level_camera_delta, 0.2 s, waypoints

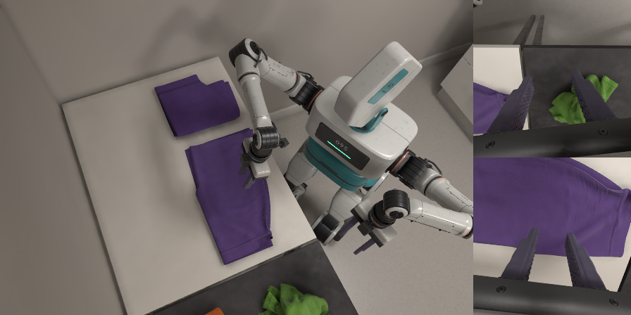R 101 1266 574, -16 99 -5, 28 0 -96, 42. L 430 1242 358, -17 98 -11, 55 0 -83, 59. Base. Camera 2243, 5 89 46, 100 -6 0

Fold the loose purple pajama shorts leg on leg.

R500500500500501501500 L500500500499500500500 B520502574
